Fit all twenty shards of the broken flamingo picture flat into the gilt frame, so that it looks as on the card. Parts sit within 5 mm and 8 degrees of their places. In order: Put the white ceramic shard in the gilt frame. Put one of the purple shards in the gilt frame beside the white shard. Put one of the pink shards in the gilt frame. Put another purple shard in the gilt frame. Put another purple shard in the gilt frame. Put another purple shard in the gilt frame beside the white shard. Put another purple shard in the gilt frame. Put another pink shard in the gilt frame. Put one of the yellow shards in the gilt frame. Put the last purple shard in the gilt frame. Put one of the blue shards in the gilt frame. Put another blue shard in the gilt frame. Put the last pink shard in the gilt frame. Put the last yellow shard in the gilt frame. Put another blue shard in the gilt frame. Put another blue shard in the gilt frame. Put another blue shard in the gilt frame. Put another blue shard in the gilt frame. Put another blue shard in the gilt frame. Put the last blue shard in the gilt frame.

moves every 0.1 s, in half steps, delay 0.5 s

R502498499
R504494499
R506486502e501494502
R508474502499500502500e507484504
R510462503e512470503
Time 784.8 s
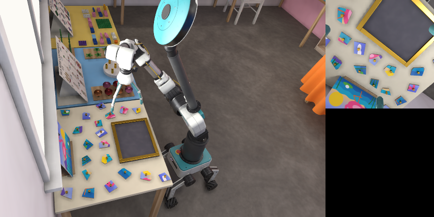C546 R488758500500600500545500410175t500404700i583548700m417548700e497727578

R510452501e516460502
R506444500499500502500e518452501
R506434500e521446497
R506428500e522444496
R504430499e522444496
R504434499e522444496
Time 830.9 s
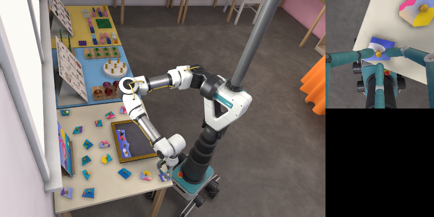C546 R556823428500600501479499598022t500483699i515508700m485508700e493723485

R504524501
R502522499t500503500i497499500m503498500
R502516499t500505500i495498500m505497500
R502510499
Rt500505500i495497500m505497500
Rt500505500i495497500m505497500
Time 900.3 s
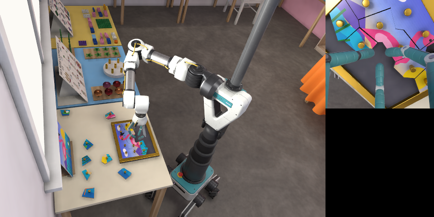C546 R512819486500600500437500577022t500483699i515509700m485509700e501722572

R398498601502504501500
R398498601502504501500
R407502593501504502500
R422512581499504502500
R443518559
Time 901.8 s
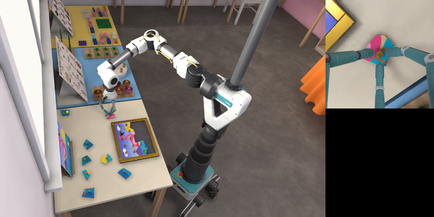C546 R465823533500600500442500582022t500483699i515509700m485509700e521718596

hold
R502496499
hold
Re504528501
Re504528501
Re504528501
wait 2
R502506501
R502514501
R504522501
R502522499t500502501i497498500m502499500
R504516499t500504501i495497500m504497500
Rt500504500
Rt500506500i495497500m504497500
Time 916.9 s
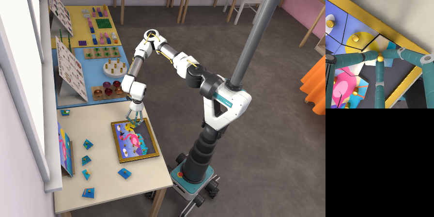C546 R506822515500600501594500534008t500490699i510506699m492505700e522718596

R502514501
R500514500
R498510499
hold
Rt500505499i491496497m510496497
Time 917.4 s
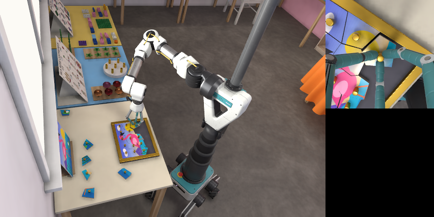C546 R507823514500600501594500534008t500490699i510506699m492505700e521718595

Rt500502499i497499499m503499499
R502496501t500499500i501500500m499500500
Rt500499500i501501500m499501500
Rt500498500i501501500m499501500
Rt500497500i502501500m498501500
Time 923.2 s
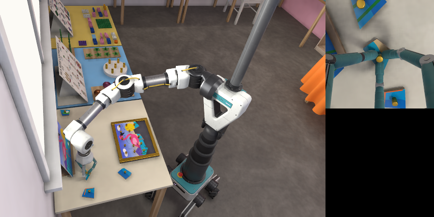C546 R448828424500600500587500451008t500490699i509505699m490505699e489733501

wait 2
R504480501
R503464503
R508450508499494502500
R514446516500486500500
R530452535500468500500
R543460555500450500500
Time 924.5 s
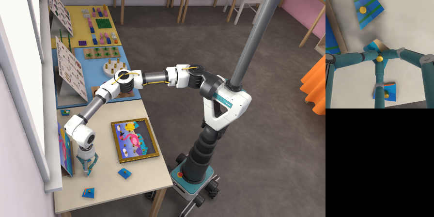C546 R450820426500600500590500457008t500490699i509505699m490505699e488729507

R594498619501390498500t500507498i490495496m511494496e520486624
R594498619501390498500
R594498619502390499500
R594498619502390499500i490496497
R594496619502390499500
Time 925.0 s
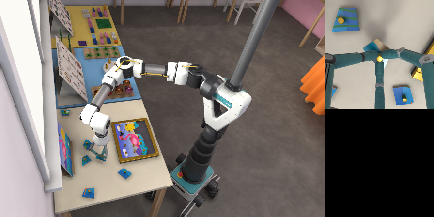C546 R467817448499600500597501526008t500490699i509505699m490506699e487726531

R594496619502390499500
R594496619502390499500
R594498619502390499500
R591498616502392499500
R581496601501406498500
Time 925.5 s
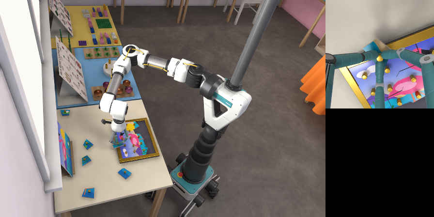C546 R484817470499600500557501582008t500490699i508505699m491505699e493723556

R567498580501422498500
R546504554501446498500
R530514535502466499500t500505499i491497497m509494496
R516524519502482499500t500503499i493498497m508495497
R508528508
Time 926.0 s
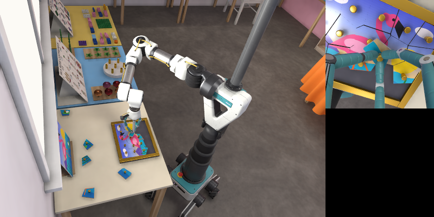C546 R505817496499600500476500597008t500490699i508505699m490506699e506721580

R503522503t500504499
R504512501m508496497
hold
hold
R502498499
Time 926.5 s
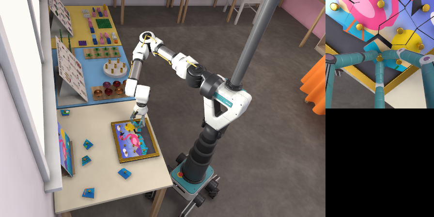C546 R513820506500600500446500584008t500490699i508505699m490505699e515719590

hold
hold
hold
R501498498
hold
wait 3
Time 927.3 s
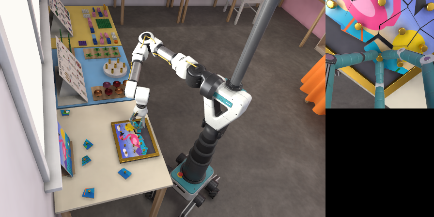C546 R513822506500600500446500584008t500490699i508505699m490505699e514719589

R502502499499498502500
R502506499499496502500
R502512499
R502514499
R499512498
R495508497
R495504497
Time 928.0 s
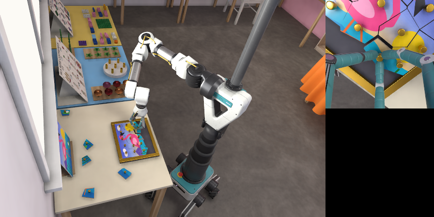C546 R512822506500600500446500584008t500490699i508505699m490505699e514719589

Ri495498499m507496497
R499500498t500501500i499499500m503499500
Rt500499500i501500500m500501500
Ri502501500m499501500
Rt500498500i502501500m499501500
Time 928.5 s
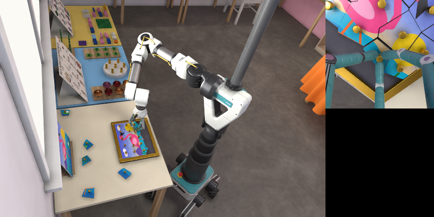C546 R512825506499600500444499583008t500490699i508505699m490505699e513720588

Rt500498500i502501500m499501500
hold
hold
Rt500499500i501501500
hold
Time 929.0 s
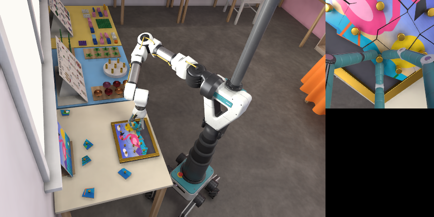C546 R511825505499600500444499583011t500489699i509506699m488506699e513720588

Rt500499500i502500501
R504496501
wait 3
R502480499t500497500i502502500m498501500
R502466499
R497460495500502500500m498501500
R489466489500508500500
R470478471501520498500
R450488453500532500500
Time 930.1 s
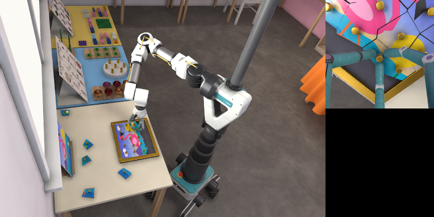C546 R511825505499600500444499583016t500486699i513507700m487507699e513720588

R428496431500546500500
R407498415500558500500
R396498403500566500500e435514410
R390496400499568502500e439508405
R390496400499570502500e444504402
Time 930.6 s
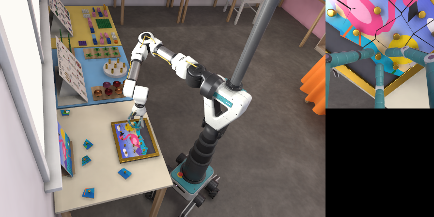C546 R509819504500600500448500585022t500483699i515509700m485508700e513719588

R390496400499570502500e450504402
R390496400499570502500e454508394
R391496398499570502500e459508392
R390498400499568504500
R390496400499568504500
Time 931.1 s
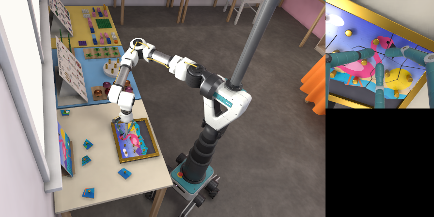C546 R491819487501600500484500599022t500483699i515509700m485508700e501723572

R390496400499568504500
R394498403499568502500
R407508415499560502500
R426516430499548502500
R450522453499534504500
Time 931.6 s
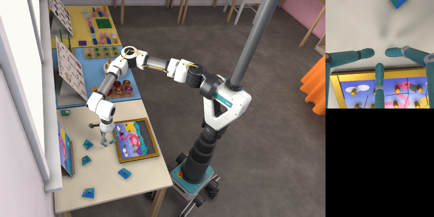C546 R470819469501600501529499596022t500483699i515509700m485508700e491724550

R469520471499522504500
R485512486
hold
hold
hold
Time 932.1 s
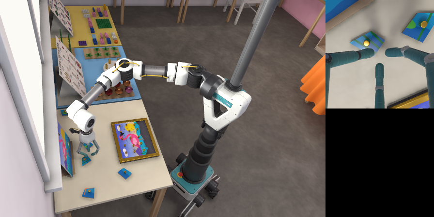C546 R446820449501600501571499570022t500483699i515509700m485508700e487727525

hold
R504506501
R504516501
R504522501
R502522501t500503500i497498500m503499500
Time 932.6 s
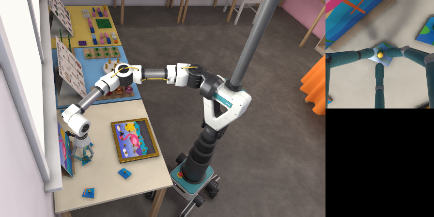C546 R441823445500600500577500563022t500483699i515509700m485508700e487729519

R502514501t500505500i495497500m505498500
R502508501
Rt500505500i495497500m504497500
Rt500505500i495497500m504497500
Rt500505500i499499500m500499500
Rt500502499i496497498m504498498
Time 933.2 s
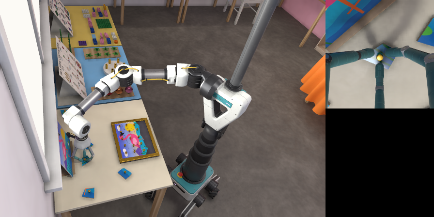C546 R441826445500600500577500563021t500483699i514509700m485508700e487731519

Rt500506497i490494495m509494496
Rt500508497i488493495m512493495
R504488499t500508497
R504472499
R508456502
R515446504500502500500
R533448509500504500500
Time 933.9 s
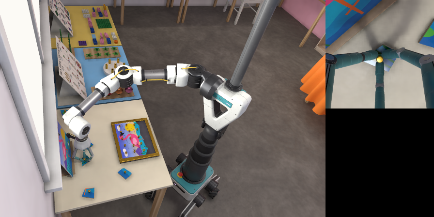C546 R441828445500600500577500563008t500490699i509505700m490506699e487731519

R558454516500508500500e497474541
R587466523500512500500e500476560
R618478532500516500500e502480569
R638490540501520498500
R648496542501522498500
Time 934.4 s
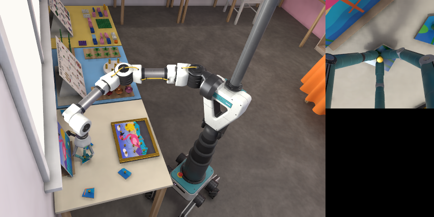C546 R442823445500600500577500563008t500490699i508505699m490506699e487729520

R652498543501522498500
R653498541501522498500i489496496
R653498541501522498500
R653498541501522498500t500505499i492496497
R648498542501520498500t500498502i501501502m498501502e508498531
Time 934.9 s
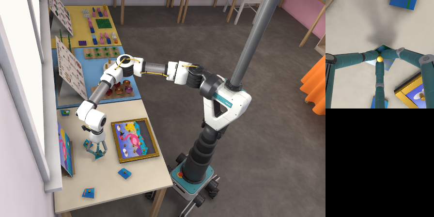C546 R459817449499600500583501556008t500491699i508504699m490506699e487724533

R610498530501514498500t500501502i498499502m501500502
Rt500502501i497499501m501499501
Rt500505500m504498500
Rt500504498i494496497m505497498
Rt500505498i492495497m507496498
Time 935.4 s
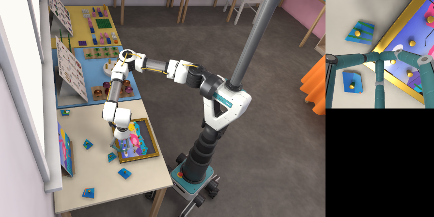C546 R493817458499600500591501541000t500494698i505502698m495503698e489724545

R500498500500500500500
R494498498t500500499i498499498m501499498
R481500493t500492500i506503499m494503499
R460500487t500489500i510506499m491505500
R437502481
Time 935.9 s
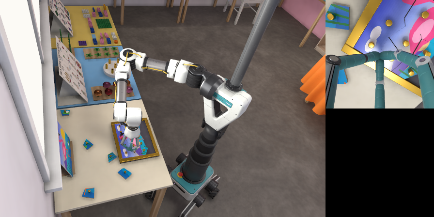C546 R503817461500600500593501537000t500495700i505503701m494504700e490723547

R410504474500498500500t500495500m495503500
R394508469i502501500
R398516470m499501500
R418524474
R445524483
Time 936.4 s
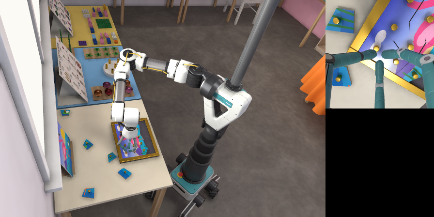C546 R500817460500600500593500537010t500487699i509505699m490505699e490724546

R466520489
hold
R494504498
hold
hold
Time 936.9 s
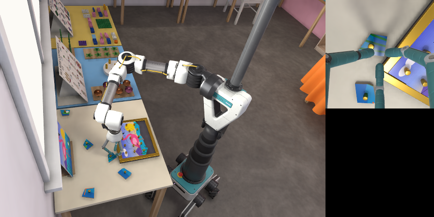C546 R480821455501600500593499538022t500482699i515509699m485509700e488725541

hold
R504506499
R504516499
R504522499
R502522499t500503500i498499500m503498500
R502516501t500505500i496498500m505497500
Rt500505500
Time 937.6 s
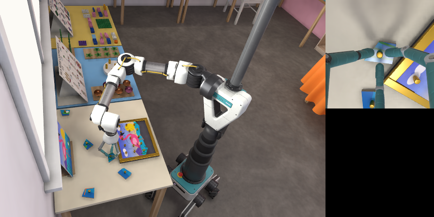C546 R476823454500600500593500538022t500482699i515509699m485509700e488726539

Rt500505500i496498500m505497500
Rt500505500i496497500m505497500
Rt500505500i496497500
Rt500502499i498499499m503498499
Rt500506497i493496497m508495496
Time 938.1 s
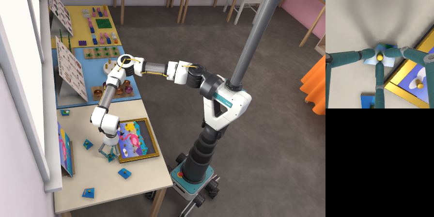C546 R477827453500600500593500538019t500484699i514508699m486508700e488728538

Rt500509496i489494495m512493494
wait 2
R502482499m510494496e499488498
R504466499e499482504
R512450501500502500500
R523448506502504501500
